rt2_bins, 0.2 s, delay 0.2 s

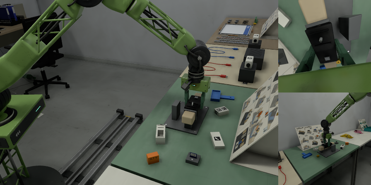R 975 30 69, 0 0 -100, -92 38 0, 56. Base. Camera 843 -870 648, -10 87 -49, 99 8 -6

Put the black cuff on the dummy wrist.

0 128 128 128 128 128 128 140 128 128 128
